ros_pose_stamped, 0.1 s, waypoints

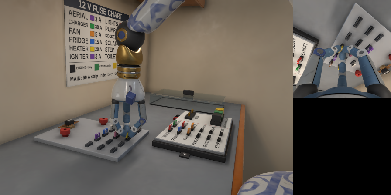R 531 32 37, 1 -1 -100, 95 30 0, 2, tips 0 -12 146, 6 5 145, -7 5 145. Base. Camera 145 435 254, 61 -76 -21, -77 -63 5
pose: {position: {x: 0.5307, y: 0.0322, z: 0.0367}, orientation: {x: 0.591, y: 0.806, z: 0.000, w: 0.005}}
gripper: {position: 0.0024}
thumb: {thumb_x: 0.0000, thumb_y: -0.0120, thumb_z: 0.1458}
index: {index_x: 0.0061, index_y: 0.0046, index_z: 0.1450}
middle: {middle_x: -0.0065, middle_y: 0.0046, middle_z: 0.1446}
base: {forward: 0.0000, left: 0.0000, turn_left: 0.000}

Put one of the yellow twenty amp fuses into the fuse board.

pose: {position: {x: 0.5308, y: 0.0322, z: 0.0464}, orientation: {x: 0.591, y: 0.806, z: 0.000, w: 0.005}}
gripper: {position: 0.0000}
thumb: {thumb_x: 0.0000, thumb_y: -0.0019, thumb_z: 0.1408}
index: {index_x: -0.0039, index_y: -0.0021, index_z: 0.1388}
middle: {middle_x: 0.0023, middle_y: -0.0020, middle_z: 0.1387}
base: {forward: -0.0001, left: -0.0002, turn_left: 0.000}
